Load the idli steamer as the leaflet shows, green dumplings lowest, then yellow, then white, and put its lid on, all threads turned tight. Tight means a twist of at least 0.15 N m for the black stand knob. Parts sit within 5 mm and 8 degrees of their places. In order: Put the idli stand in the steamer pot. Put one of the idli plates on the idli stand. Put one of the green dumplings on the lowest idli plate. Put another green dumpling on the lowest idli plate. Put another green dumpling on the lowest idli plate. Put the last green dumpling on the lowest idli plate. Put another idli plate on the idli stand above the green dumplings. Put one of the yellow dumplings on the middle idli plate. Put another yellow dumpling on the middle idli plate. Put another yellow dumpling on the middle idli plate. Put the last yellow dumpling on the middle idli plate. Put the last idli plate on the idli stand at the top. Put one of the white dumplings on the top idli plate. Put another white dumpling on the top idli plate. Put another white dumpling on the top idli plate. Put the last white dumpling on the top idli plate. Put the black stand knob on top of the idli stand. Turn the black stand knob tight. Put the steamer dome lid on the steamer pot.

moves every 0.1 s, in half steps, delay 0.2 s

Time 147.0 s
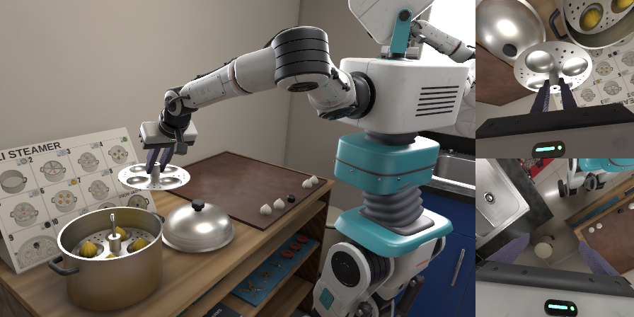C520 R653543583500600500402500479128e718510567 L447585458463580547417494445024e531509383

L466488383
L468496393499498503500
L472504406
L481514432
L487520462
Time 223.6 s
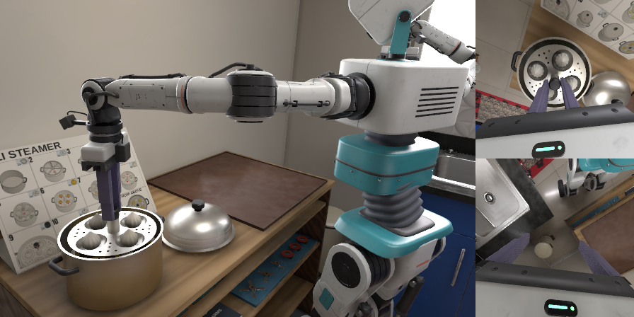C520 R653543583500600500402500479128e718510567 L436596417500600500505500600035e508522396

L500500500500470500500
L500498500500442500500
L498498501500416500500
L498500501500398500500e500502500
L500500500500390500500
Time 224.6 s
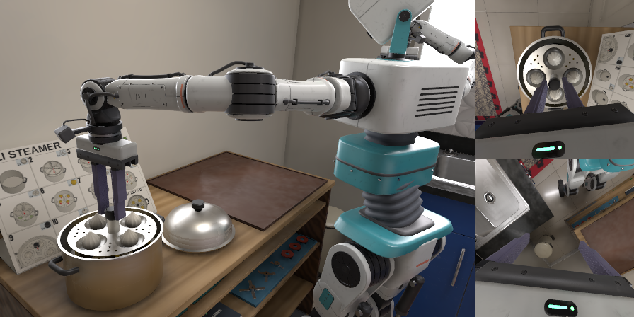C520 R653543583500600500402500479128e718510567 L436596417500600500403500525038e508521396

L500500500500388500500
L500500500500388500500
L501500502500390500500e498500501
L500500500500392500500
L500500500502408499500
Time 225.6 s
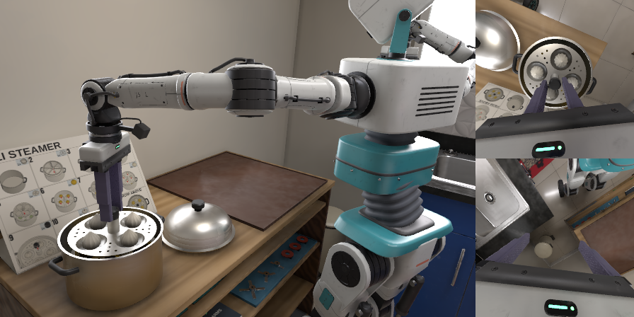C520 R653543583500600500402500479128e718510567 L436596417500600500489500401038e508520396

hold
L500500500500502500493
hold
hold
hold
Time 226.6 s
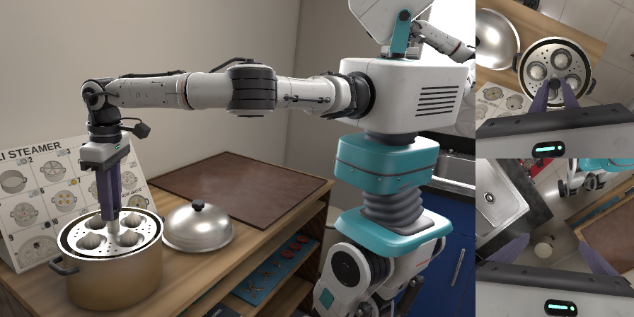C520 R653543583500600500402500479128e718510567 L436596417500600500489500401029e508520396

L500502500500528500493
L500506500500558500504
L500506500500586500500
L500506500500606500500
L500506500500612500500e501510497
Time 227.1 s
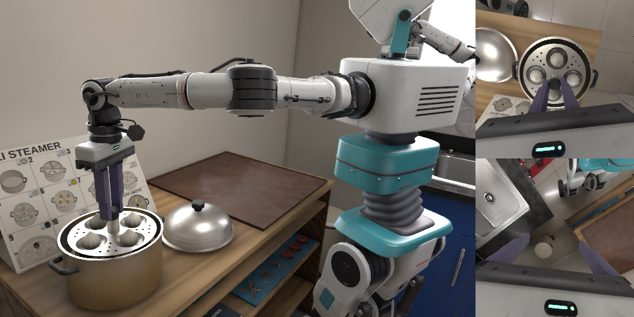C520 R653543583500600500402500479128e718510567 L436596417500600500451500413029e508520396

L500506500500614500500
L500506500500614500500
L500506500500614500500
L500506500500614500500
L500506500500612500500
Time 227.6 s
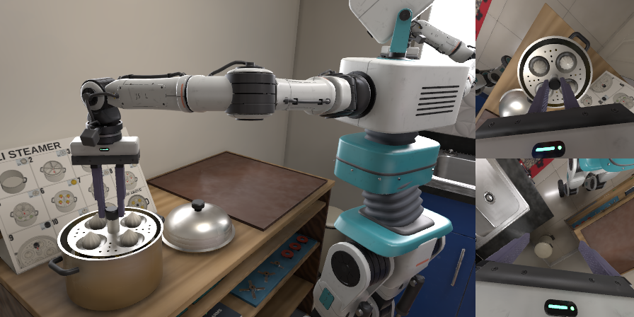C520 R653543583500600500402500479128e718510567 L436596417500600500400500502029e508522396

L500506500500596500500
L500506500500576500500
L500506500500558500500
L500506500500544500500
L498506501500532500500
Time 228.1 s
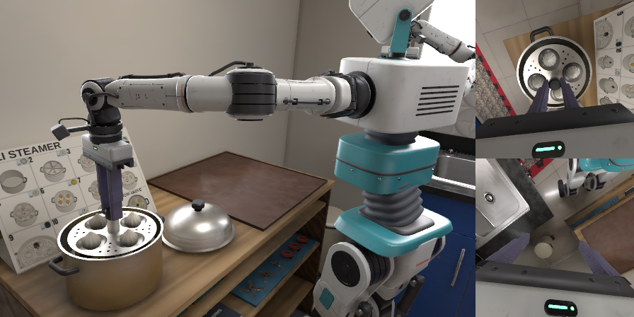C520 R653543583500600500402500479128e718510567 L436596417500600500435500576029e507522396

L498506501500524500500
hold
L498504501500506500500
hold
hold
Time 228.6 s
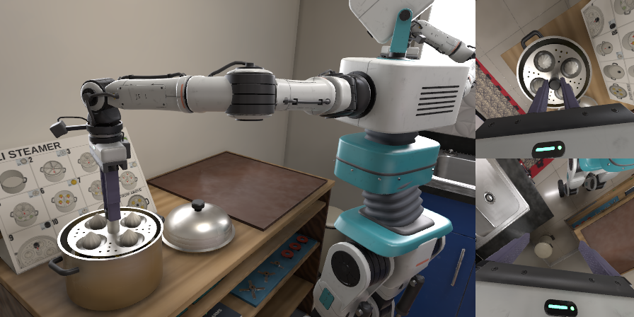C520 R653543583500600500402500479128e718510567 L436596417501600500446500584029e507522396

L498504501500502500529
hold
hold
hold
hold
hold
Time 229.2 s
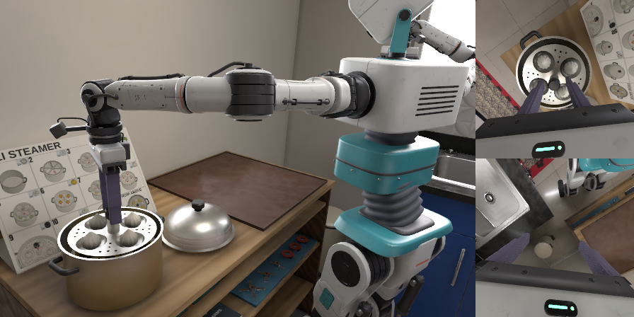C520 R653543583500600500402500479128e718510567 L436597417501600500447500585058e507522396

L500488500
L500470500e505504496
L510456511500496500500
L526450531500490500500
L544458555500478500500
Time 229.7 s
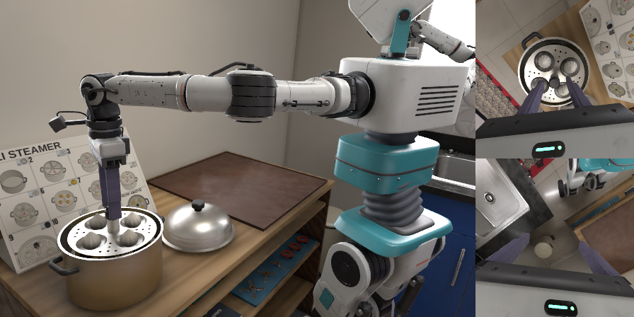C520 R653543583500600500402500479128e718510567 L437591418500600500446500584058e508522395

L559472575500462500500
L566490583500448500500
L563506580499442498500
L558516577501442497500
L557524574502442499500e495504504
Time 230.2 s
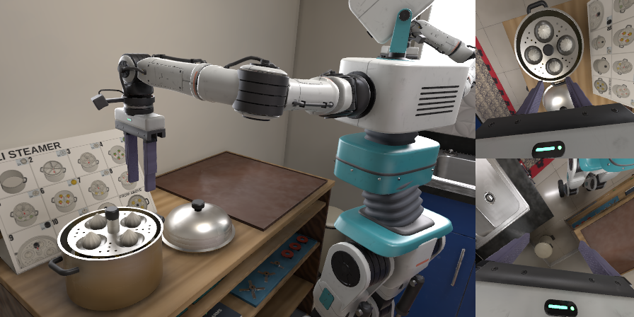C520 R653543583500600500402500479128e718510567 L452585437499600499418500557058e512520393

L556530570502440499500e490508508
L553532569502440499500
L556538570501442497500
L557546574501442497500
L553552569502446499500
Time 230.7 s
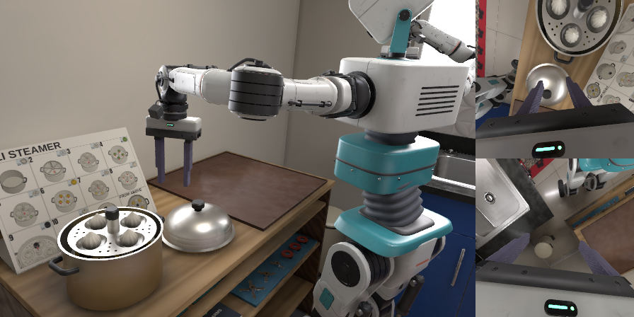C520 R653543583500600500402500479128e718510567 L469594459500600500400500500058e509521395

L548558560502456499500
L534556543502472499500
L519546523502488499500
L507528508
hold
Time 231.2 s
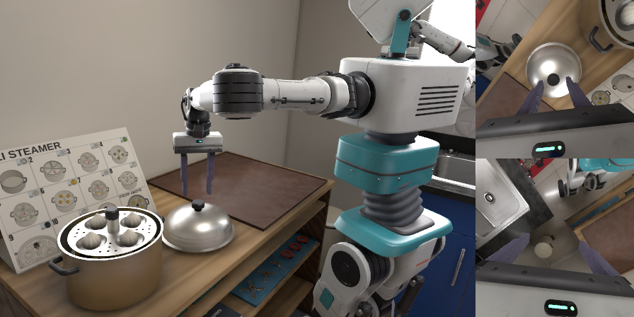C520 R653543583500600500402500479128e718510567 L478608471500600500404500472058e502523402

L500500500500500500500
hold
hold
L498518501
L498538501
L500542500
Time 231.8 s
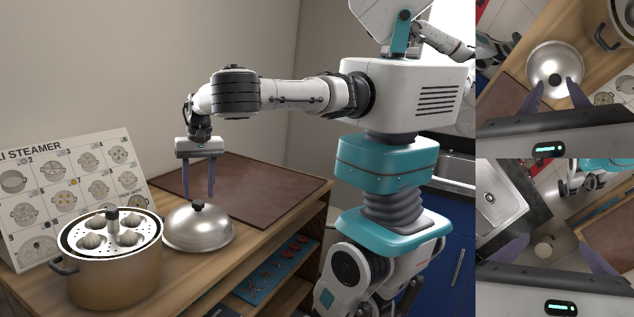C520 R653543583500600500402500479128e718510567 L478609472500600500404500472058e501523403

L500532500
L500518500
hold
hold
hold
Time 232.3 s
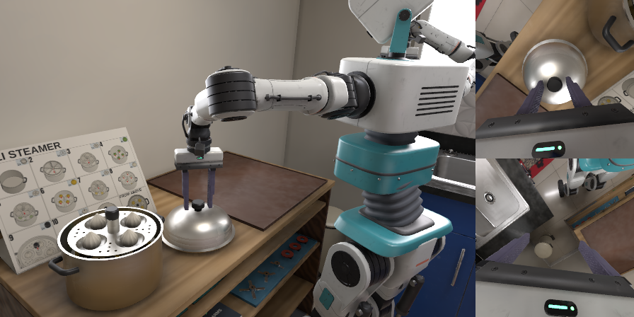C520 R653543583500600500402500479128e718510567 L478618472500600500404500472058e499524405

L500500500500500500460
L500500500500500500460
L500500500500500500460
L500500500500500500460
L500500500500500500463
hold
L500490500
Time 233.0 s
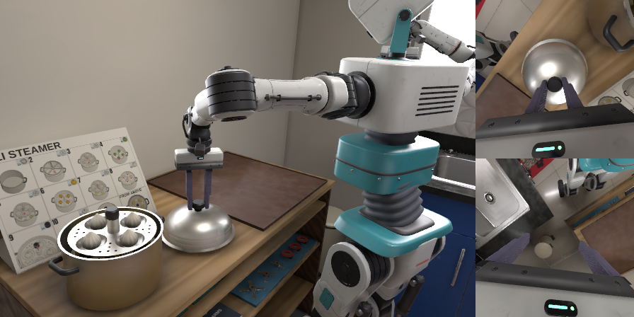C520 R653543583500600500402500479128e718510567 L478618472500600500404500472037e500524404

L500474500
L498446501500498500500
L499416498e515498482
L500392500500496500500e515500482
L497380499500490500500e511500488
L496374495500486500500e504502494
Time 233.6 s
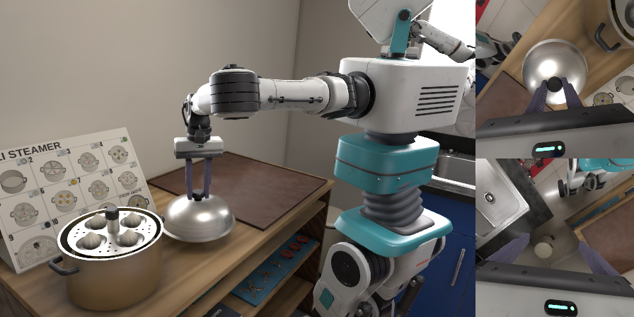C520 R653543583500600500402500479128e718510567 L478603471500600500404500471037e502523401

L493372492500484500500e497504503
L487374487500482500500e491504510
L482378479500482500500e483510518
L474396467500482500500e491500511
L462424452500482500500e507476496
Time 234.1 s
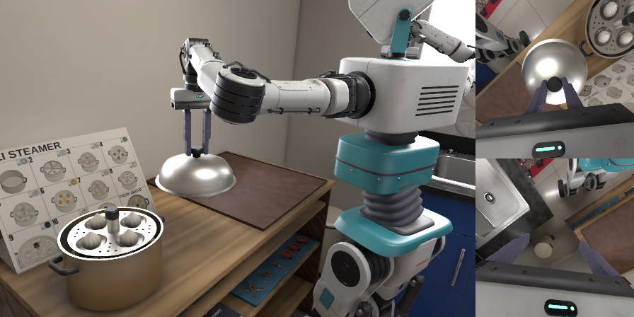C520 R653543583500600500402500479128e718510567 L476569469500600500410500457037e501524403

L450452435500484500500e528452476
L436476418500484500500e545440464
L426496407501482502500e548432469
L422514402499482503500e546430480
L426528407499484503500e529452492
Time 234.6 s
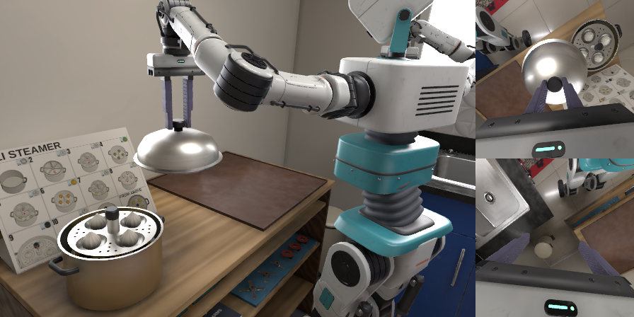C520 R653543583500600500402500479128e718510567 L462554451502600501418502443037e509512397

L434540419499488503500e509486497
L448546435499492503500
L471544464
L489534485498498501500
L499516496
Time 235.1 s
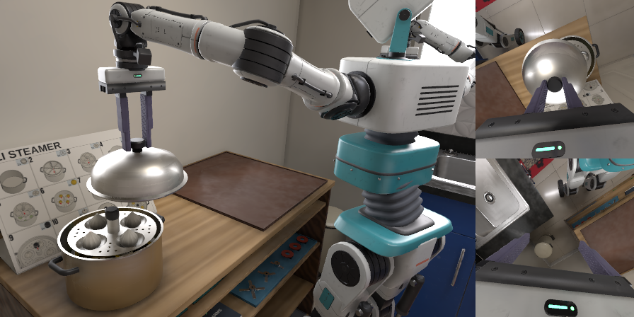C520 R653543583500600500402500479128e718510567 L445563429501600501425501434037e512507396

hold
hold
hold
L489508487
L475518470
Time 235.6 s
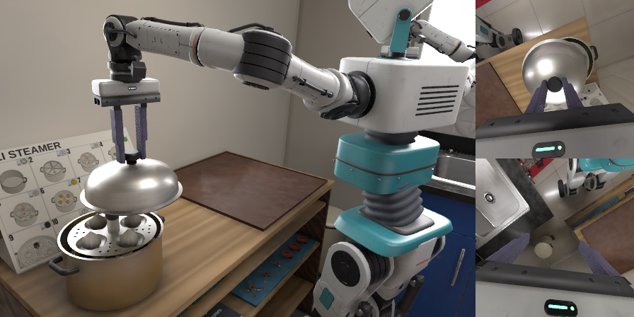C520 R653543583500600500402500479128e718510567 L445567428500600500425500434037e512507396

L467530459501500502500
L466542455
L473552463
L481556477
L490544489
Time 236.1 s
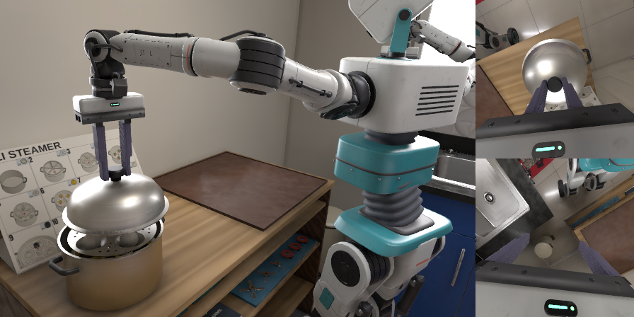C520 R653543583500600500402500479128e718510567 L437577418500600501425500434037e509510397

L497530497498500501500
L502522499
L503516501
L500508500
hold
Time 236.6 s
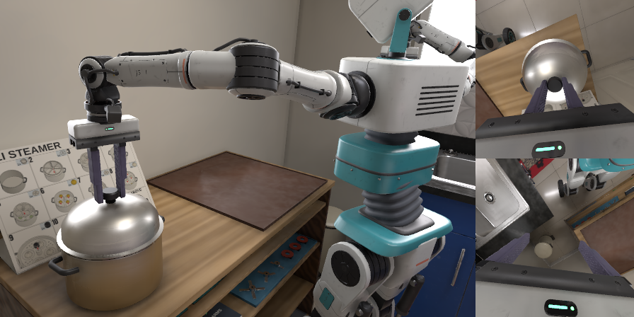C520 R653543583500600500402500479128e718510567 L436586417500600500425500434037e508512397

hold
L500506500500500500533
hold
hold
hold
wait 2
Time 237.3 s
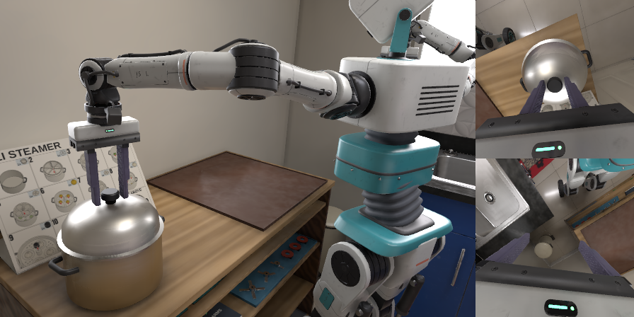C520 R653543583500600500402500479128e718510567 L436587417500600500425500434070e508512397

L502494499
L500476500
L503452501
L518430504
L540418512
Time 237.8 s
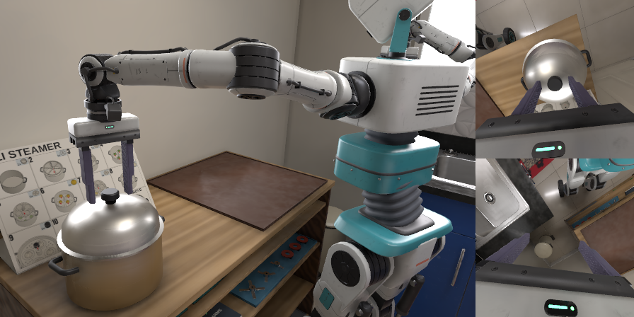C520 R653543583500600500402500479128e718510567 L437579417499600500425500434070e509511397

L565430518
L581452521
L568470519
L545484514
L522494507
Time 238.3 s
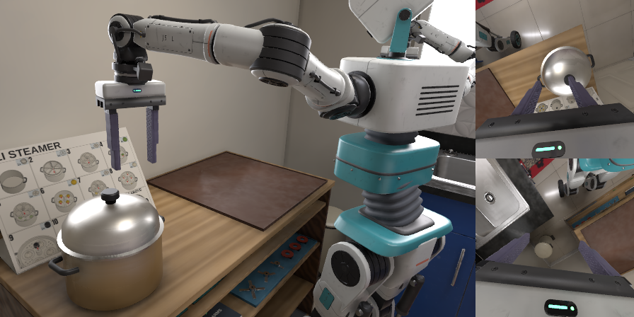C520 R653543583500600500402500479128e718510567 L452565421499600499425499434070e521504390

hold
hold
hold
hold
hold
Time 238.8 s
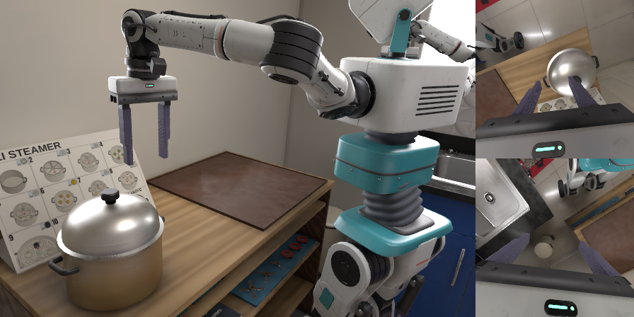C520 R653543583500600500402500479128e718510567 L455564422499600500425500434070e523503389

hold
hold
hold
hold
hold
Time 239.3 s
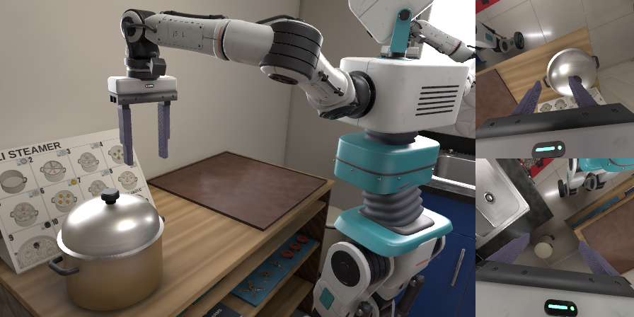C520 R653543583500600500402500479128e718510567 L455564422500600500425500434070e523503390

hold
hold
hold
hold
hold
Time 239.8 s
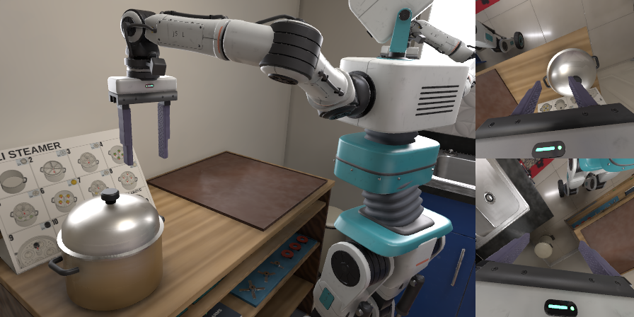C520 R653543583500600500402500479128e718510567 L455564422500600500425500434070e523503390

done
